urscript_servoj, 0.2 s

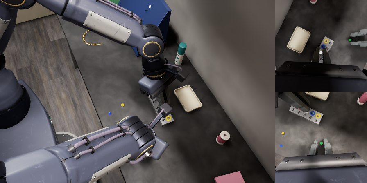R joints -13 14 -11 122 -17 24 166, 437 -179 35, 36 18 -92, 46 -89 0, 19. L joints -41 49 -20 81 16 46 128, 524 -89 46, 14 -35 -93, -93 -36 0, 9. Torso joints 385. Camera 276 -380 721, 24 46 -86, 91 -41 4
servoj([-0.2328, 0.2411, -0.1889, 2.1363, -0.2901, 0.4231, 2.8994]) # right
rq_move(211) # right
servoj([-0.7213, 0.8505, -0.3479, 1.4106, 0.2836, 0.8018, 2.2332]) # left
rq_move(233) # left
set_torso([0.385])

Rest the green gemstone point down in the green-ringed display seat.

servoj([-0.2247, 0.2675, -0.1932, 2.1439, -0.2895, 0.3876, 2.8949]) # right
servoj([-0.7124, 0.8619, -0.3430, 1.4165, 0.2886, 0.7838, 2.2236]) # left
rq_move(235) # left
